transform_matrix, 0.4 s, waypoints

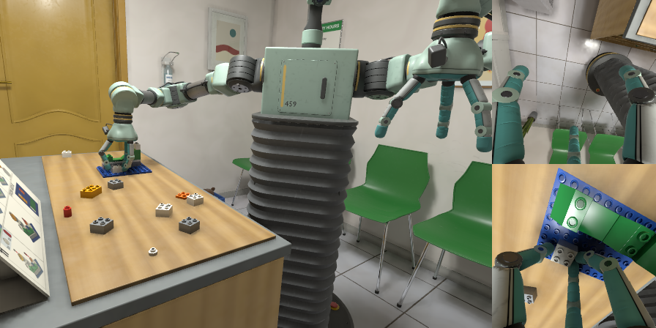R 178 -592 33, 6 -2 -100, -68 73 -6, 27, tips 0 -43 146, 9 5 146, -10 5 147. L 480 227 250, 0 0 -100, 0 -100 0, 142, tips 0 82 147, 71 -41 147, -71 -41 147. Base. Camera 1025 23 298, -95 -20 -23, -22 97 6
right matrix: -0.730 -0.681 0.063 0.178 -0.683 0.730 -0.020 -0.592 -0.033 -0.058 -0.998 0.033; gripper: 0.027; thumb: 0.000 -0.043 0.146; index: 0.009 0.005 0.146; middle: -0.010 0.005 0.147
left matrix: 1.000 0.000 -0.001 0.480 0.000 -1.000 0.000 0.227 -0.001 0.000 -1.000 0.250; gripper: 0.142; thumb: 0.000 0.082 0.147; index: 0.071 -0.041 0.147; middle: -0.071 -0.041 0.147
base: 0.000 0.000 0.000

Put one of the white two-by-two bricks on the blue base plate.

right matrix: -0.687 -0.727 0.018 0.189 -0.727 0.687 -0.010 -0.605 -0.005 -0.019 -1.000 0.057; gripper: 0.033; index: 0.008 0.005 0.146; middle: -0.016 0.006 0.149
left matrix: 1.000 0.001 0.000 0.481 0.001 -1.000 0.000 0.226 0.000 0.000 -1.000 0.250
base: 0.000 0.000 0.001
